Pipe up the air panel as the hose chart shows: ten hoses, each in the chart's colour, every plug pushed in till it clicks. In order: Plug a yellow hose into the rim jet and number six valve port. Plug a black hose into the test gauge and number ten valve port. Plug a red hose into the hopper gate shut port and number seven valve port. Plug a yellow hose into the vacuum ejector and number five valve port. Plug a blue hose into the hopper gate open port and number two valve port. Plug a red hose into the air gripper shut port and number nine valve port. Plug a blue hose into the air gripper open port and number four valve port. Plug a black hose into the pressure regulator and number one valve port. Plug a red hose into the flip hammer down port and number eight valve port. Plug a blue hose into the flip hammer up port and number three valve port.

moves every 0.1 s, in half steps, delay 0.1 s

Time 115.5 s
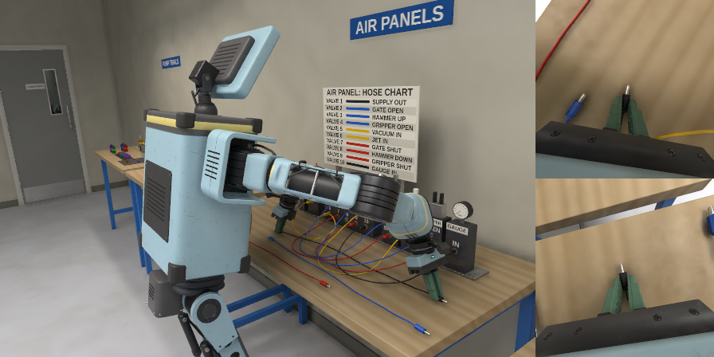C514 R612652500521593469416501446012e557566463 L503654638470593523563501578012e468571672

R485468490 L493464500
R478436486 L488436492
R466420479500498500500 L481418488500502500500e492450516
R457416470499494502500 L475408484500506500500e490444515
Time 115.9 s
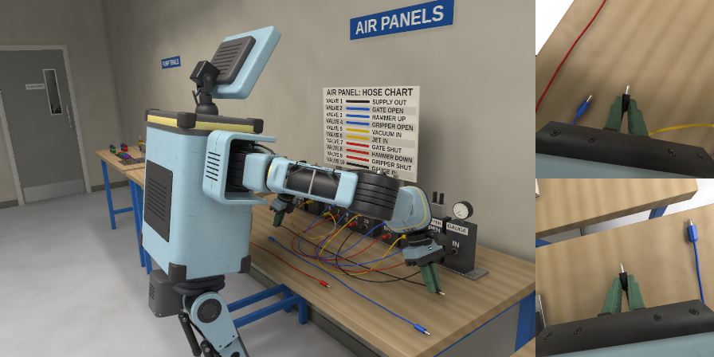C514 R608643497521593469416501445012e555563458 L501644637471593523563500578012e466568674

R452418467499492502500 L470410483499510502500e490450512
R444422462499488502500 L468420480501516503500
R434434455499482502500 L462432478501522503500
R429446452500476500500 L458444476502530501500
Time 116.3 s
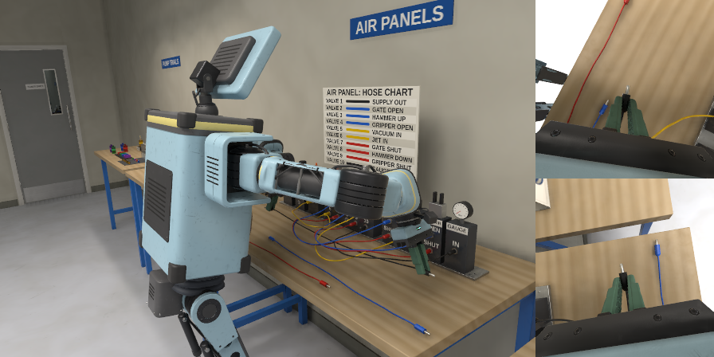C514 R596625490523593471421500439012e545557445 L495626633473593526570500571012e464556677

R425458454500472500500 L458460476502534501500
R430468476499470502500 L465472487500536500500e496462500
R437476510499470502500 L475476503499536502500e489452502
R453486555502472501500 L488486526499532502500e476464511
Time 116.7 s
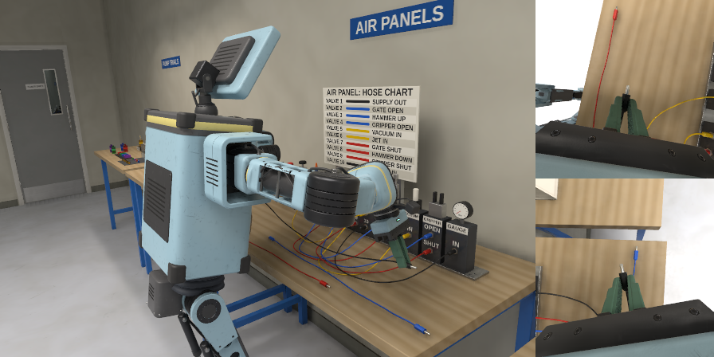C514 R581617483529593476436501423012e528555431 L487617629482593533586499551012e463549678

R467496588503474499500 L501496543499530502500
R474500604503476499500 L507498552500528500500
R474498607503478499500 L509498553502526501500
R473498606503478499500e575500564 L507498552502528501500
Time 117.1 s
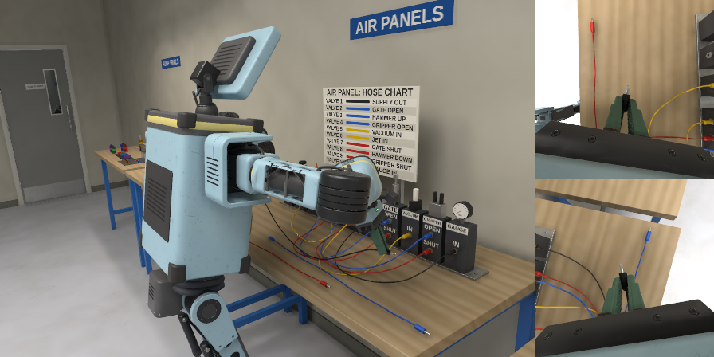C514 R574615502534593484451502413012e535555435 L487615638489593535595500530012e456544682

R474500604504478498500e573498575 L507498552500528500500
R476498605504476498500e570496580 L507498552500528500500
R473502606504476500500 L505500551500526500500
R474498607504478500500 L507498552501526498500
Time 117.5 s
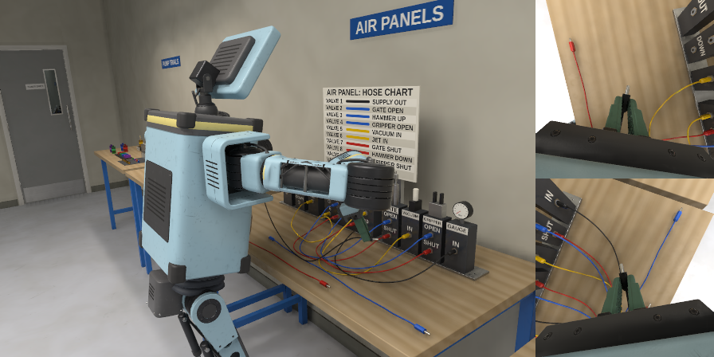C514 R568615525537592492467505406012e551555451 L488615650496593537600501509012e445543686

R476498605503478499500 L508498550501528498500
R474500604503476499500 L505498551500528500500
R474498604504476500500 L505498551500528500500
R473498606504478500500e529496599 L507498552500526500500
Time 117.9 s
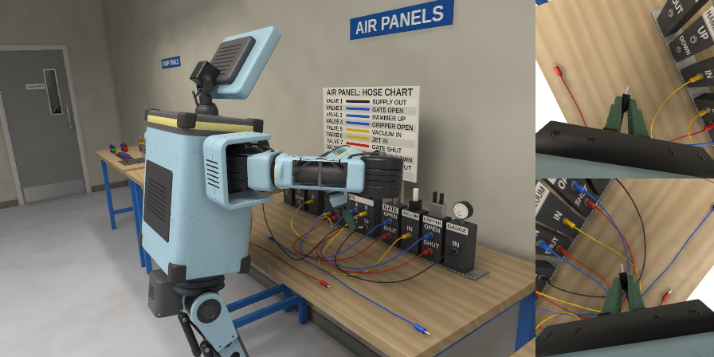C514 R562615548538592500484507401012e563556472 L490615661504593537599500488012e434543690

R474500607504478500500 L507498552502526501500
R476498605504476500500 L505498551502528501500
R474500604504476500500 L505500551500528500500
R473498606504476500500 L507498552500528500500
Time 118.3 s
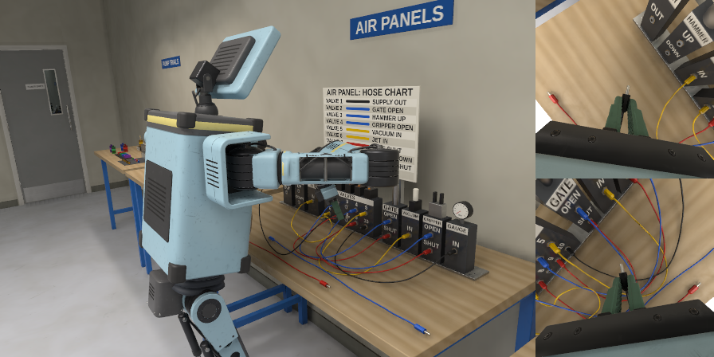C514 R557614572537592509501509400012e568556494 L491615672512593536595500468012e423544691

R474498607504476500500 L507498552500528500500
R474498607504478500500 L508498550500528500500
R473498606504478500500 L507498549500528500500
R474498604504476500500 L505498551500526500500
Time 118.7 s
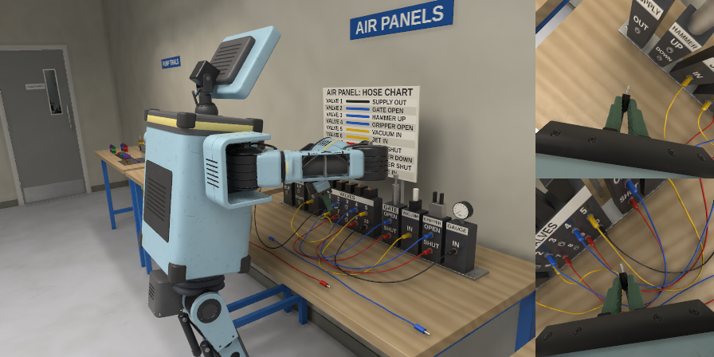C514 R551614595534592518518512402012e567557515 L493614683519593532586500449012e413546691

R474498607504476500500 L505498551500528500500
R476498605504478500500 L507498549500528500500
R476498605504478500500 L508498550500528500500
R477502606504476500500 L510504551500528500500
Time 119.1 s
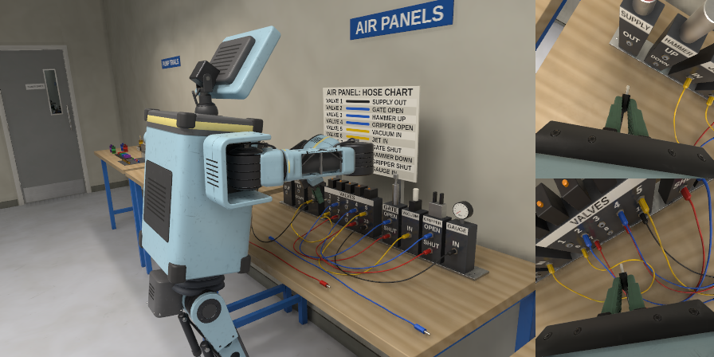C514 R545614618530592525535514407012e562558533 L495614694525593527573500432012e407547691

R481508604504478500500 L512512552500526500500
R491518599504480500500 L519528552500524500500
R501526591503482502500 L527544550501520498500
R512536574502486501500 L531560544501514498500
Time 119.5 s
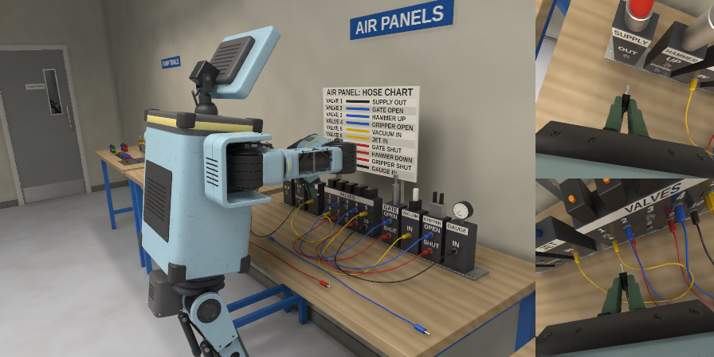C514 R542616641525592532549516414012e554560549 L498618706530593522559500419012e406548691

R522540554503492499500 L532566535500510500500
R527540536 L531564527500506500500
R528536523 L528558520e545514500
R523526512 L519544512
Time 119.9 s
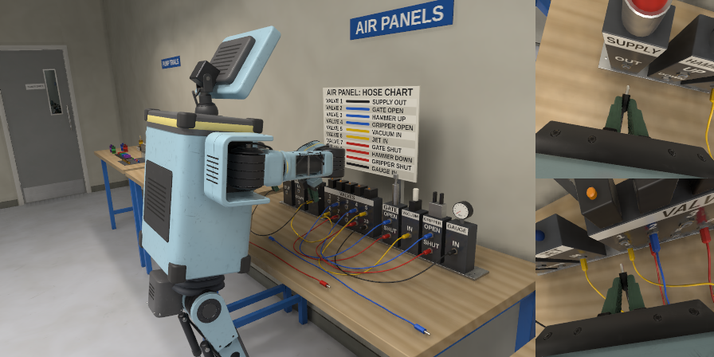C514 R546624652523591534553517417012e546565557 L505632713531593520554500416012e415553692

R515518507 L513528506
R505510503500498500500 L505516503
hold
hold
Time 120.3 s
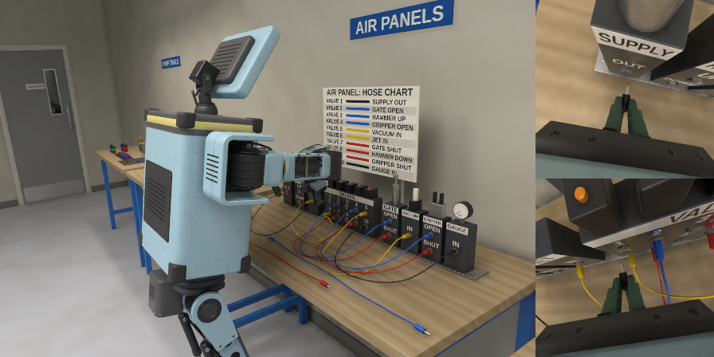C514 R548628653523591534554517418012e544567559 L507638715532593520554500416012e421555692

R501502498
hold
hold
hold
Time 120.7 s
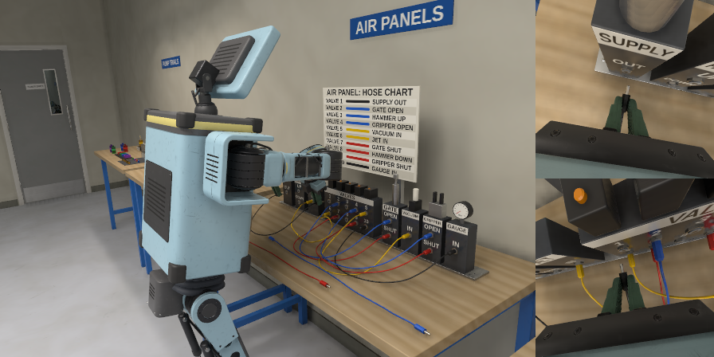C514 R549628653523591534554517418012e544567559 L507638715532593520554500416012e421555692

R510500499 L505500508
R520502498 L508498517
R522504500 L511500519
R518504502 L511500516
R514502504 L511500512
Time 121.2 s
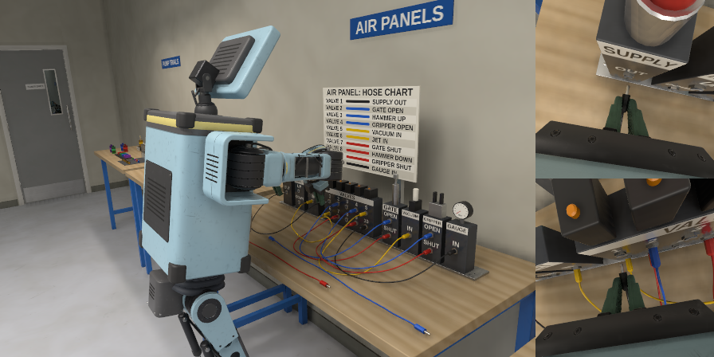C514 R552628653523591534554517418012e545567558 L509638717532593520554500416012e423555692

R510500506 L510498506
R510500506 L508500505
R510500506 L507500507
R508500505 L508500505
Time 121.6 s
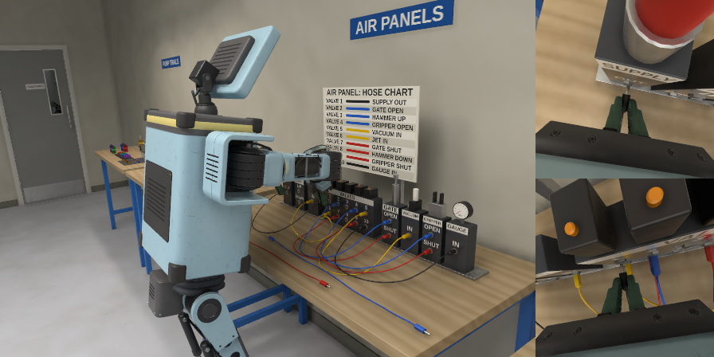C514 R555628654522591534554517418012e544568559 L511638719532593520554500416012e425555691

R510500504 L510500504
hold
hold
hold
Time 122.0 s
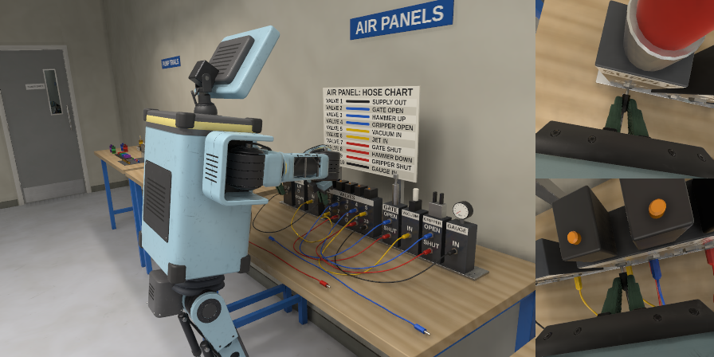C514 R555628655522591534554518418012e543568560 L511638720531593520554500416012e426556691

R512500508 L513500506
R517500511 L517500511
R519500512 L520500510
R520500513 L521500511
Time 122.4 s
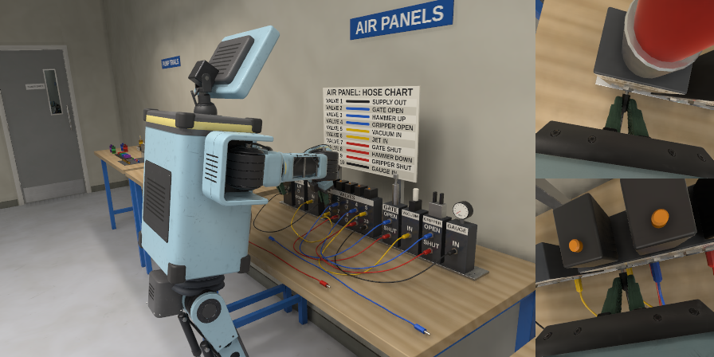C514 R556628656522592533554517418012e542568561 L513638721531593520554500416012e428556691

R522500514 L523500512
R522500514 L523500512
hold
hold
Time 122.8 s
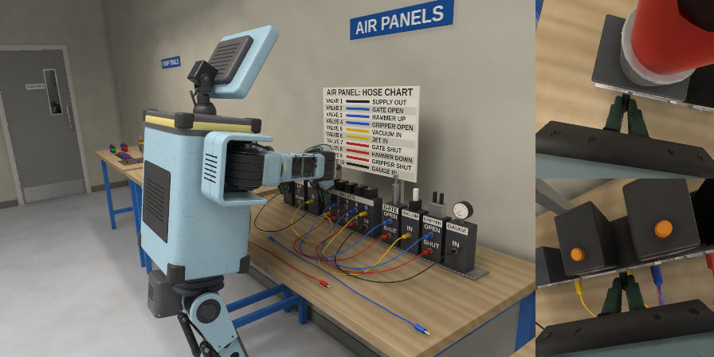C514 R557628656521592533554517417012e540568563 L513638722530593519554500416012e430556691

hold
R510500506 L511500505
R502500501 L503500499
R498500499 L501500498
R498500496 L499500497
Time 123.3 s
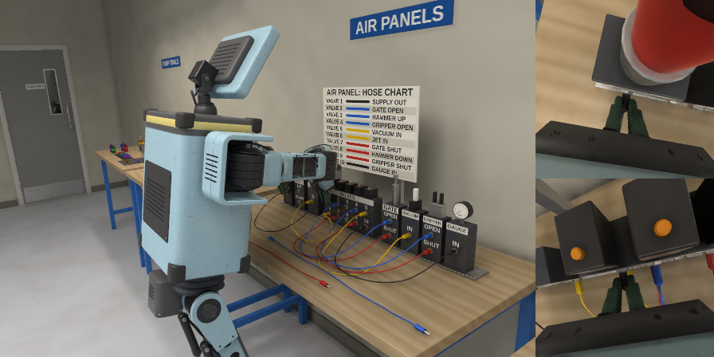C514 R557628656522592533554517417012e541568562 L513638722531593520554500416012e429556691

L499500497
hold
hold
R497498498500502500515 L499500497500500500515
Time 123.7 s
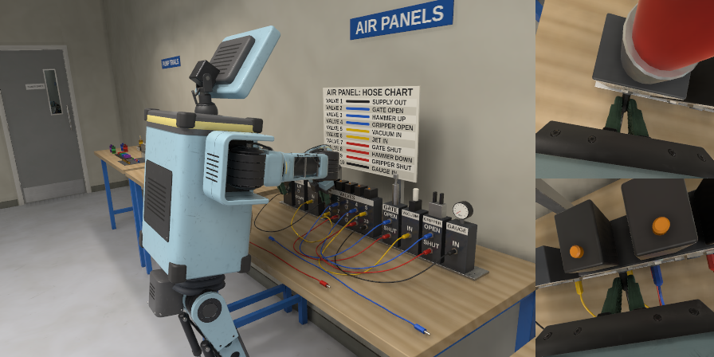C514 R557628656523591534554518418012e542568561 L514638722532593520554500416012e428556691

hold
hold
R501500498
R498496496 L494490498
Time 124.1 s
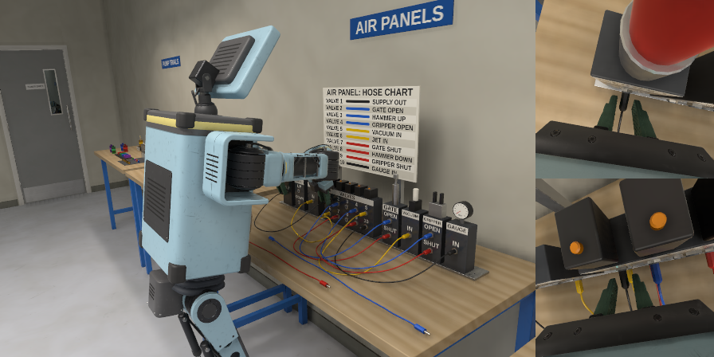C514 R557628656523591534553518417027e542568561 L513638721532593520554500416027e428556691

R490484489 L484476492
R479468477 L470456481
R471458460500504500500 L454438471500496500500
R470460438498512499500 L443436466500488500500
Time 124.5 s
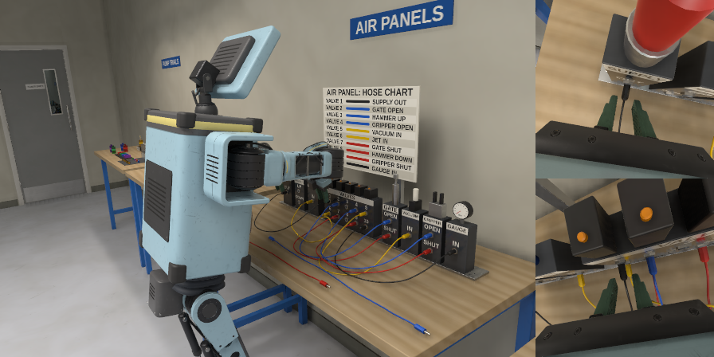C514 R554623652523591534553518417027e545565558 L509631718532593520555500416027e423554692

R477470414496524500500 L435454464500476500500e433478497
R482484398496532500500 L433474464499468502500
R489494391496538500500 L436488466499464502500
R492500393496538500500 L441498470500462500500
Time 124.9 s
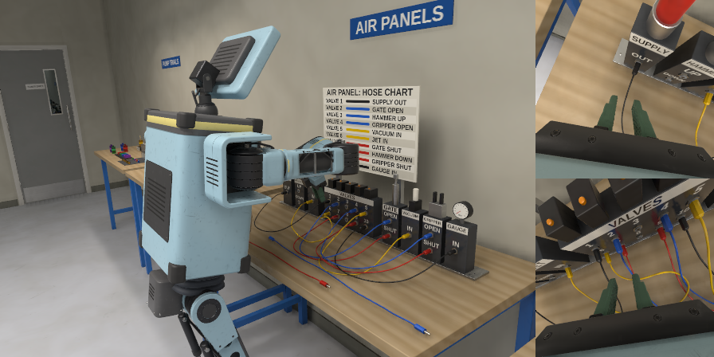C514 R549618633530591528537516408027e555560547 L495621711527593526569500428027e408549691

R492506393494538498500 L440504471500460500500
R492510393493538500500 L440506471500462500500
R492512393494540501500 L443508471500462500500
R493514391494540501500 L443512471499462502500
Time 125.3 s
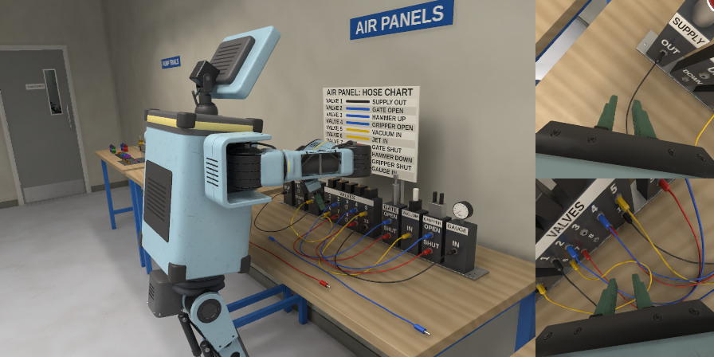C514 R547619610536592515509513401027e561560535 L482622704519592533587500451027e398551690

R493516391493538500500 L441514470499462502500
R492518393493538500500 L441514470500462500500
R491520392494540501500 L441514470500462500500
R491520392494540501500 L443516471498464499500
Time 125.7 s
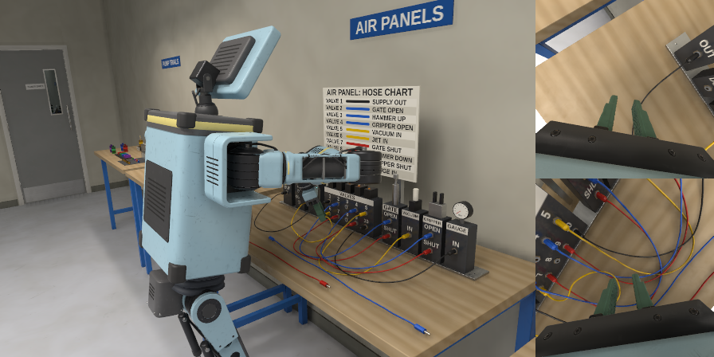C514 R545623587538592502481510402027e565562523 L469625697509593537598500478027e392553688

R492522390494538501500e510502443 L443518471498464499500
R491522392494538501500e509490442 L441518470499462502500
R492520393494540501500e505498437 L441518470499462502500
R492520393493540503500 L441518470500462500500
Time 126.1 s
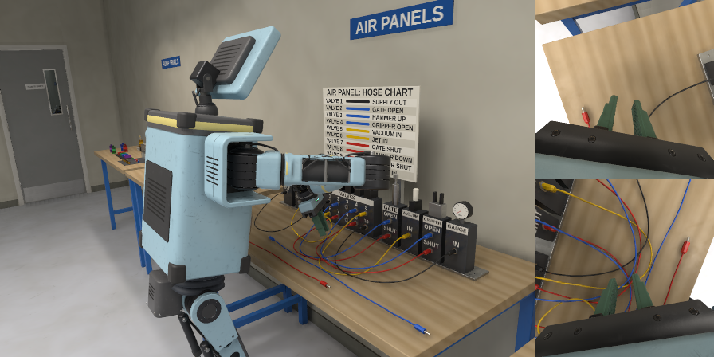C514 R543627563536593488454507412027e567563510 L456628691498593537600500506027e386555686

R491524392495538504500 L441520470500462500500
R489526394496538502500 L441524470500462500500
R489530394496538502500 L441530470500462500500
R490532404495534504500 L449534472500466500500
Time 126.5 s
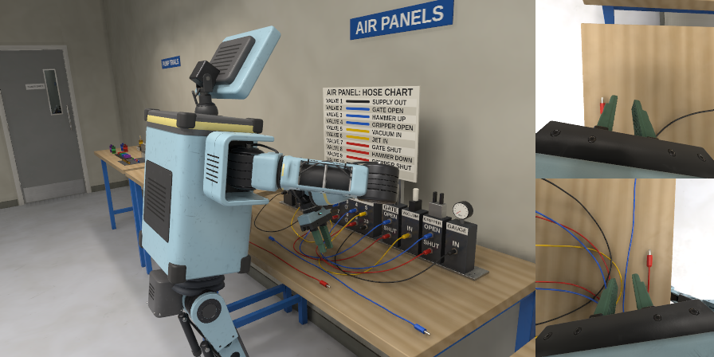C514 R541633540528593476430503429027e567566492 L443633684488593535594500534027e380557683

R492534419496528502500 L456538477499472502500
R495534440496522502500 L466536483499480502500
R498524463499514502500 L480530490500486500500
R498514480 L489518495
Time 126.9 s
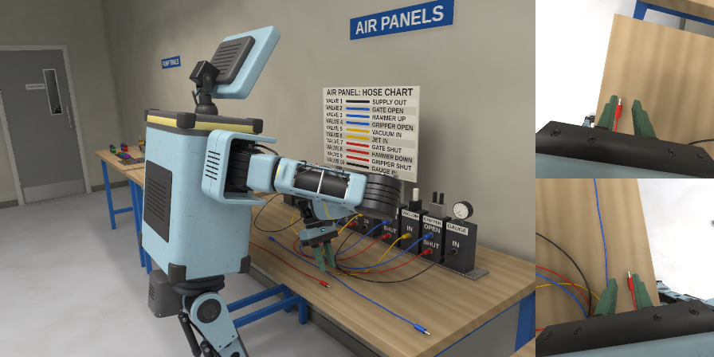C514 R540640524521593469417500444027e562569476 L434641679480593532586500552027e378558682

R500506493500502500500 L497508498500498500500
hold
L500500500
hold
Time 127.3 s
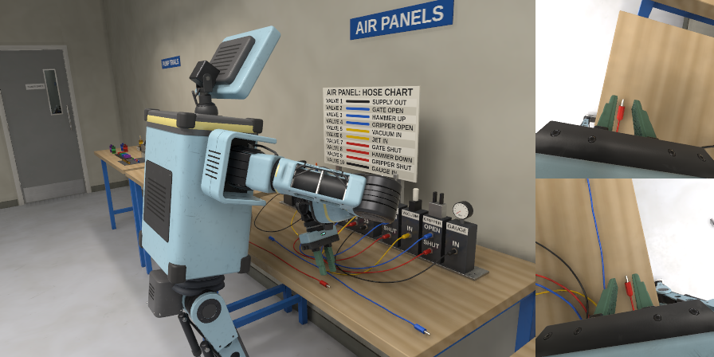C514 R540641522520593469416500445027e561570473 L434642679480593532584500554027e379558682

hold
hold
R496510507500500500496 L507510493500500500496
R490522515 L512522484
R488532519 L515532481500498500500
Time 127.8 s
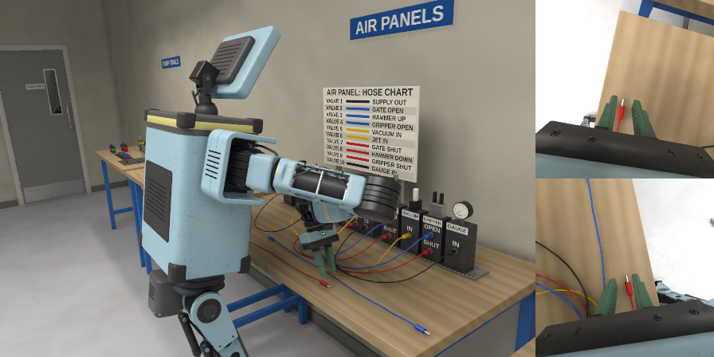C514 R539642523521593469416500445027e561570474 L434643678480593532584500554023e379558683

R488534519e506520535 L516534479
R489534514500498500500 L511532483
R495530508 L506530490
R496524502 L503524495
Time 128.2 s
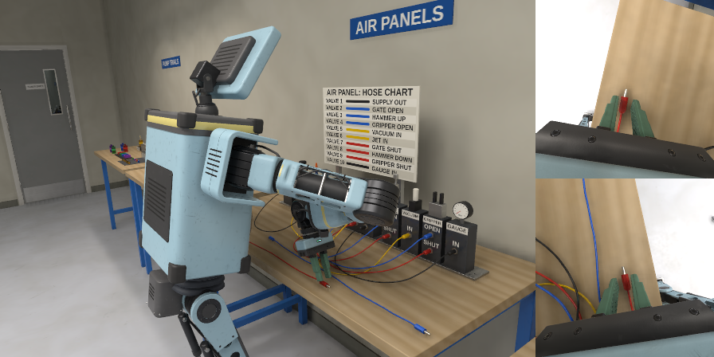C514 R537649527521593469417500445023e563575480 L437650674480593531584500554023e388561687

R499518502 L501520498
R500510500
R500504500
hold
